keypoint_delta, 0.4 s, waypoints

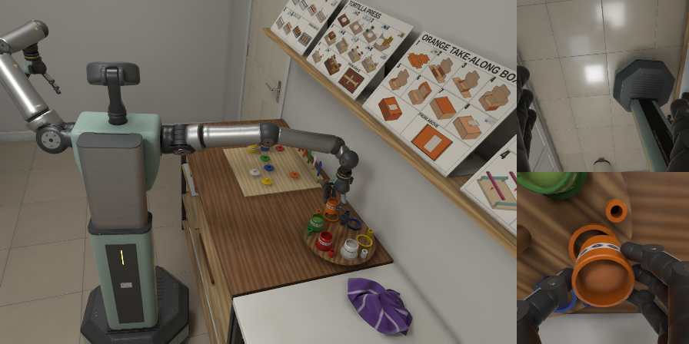R 448 987 1208, -2 100 3, -41 -3 91, 49, tips 0 -33 145, 23 25 147, 0 33 146, -23 22 146. L -923 784 1586, 0 100 0, 99 0 15, 126, tips 0 76 145, 23 -74 147, 0 -74 147, -23 -74 147. Base. Camera 1104, 7 58 81, 99 -12 0

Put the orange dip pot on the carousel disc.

R502506491497499510508501484t500515496i500490498m500492498r500492498 L499500501 B500500500
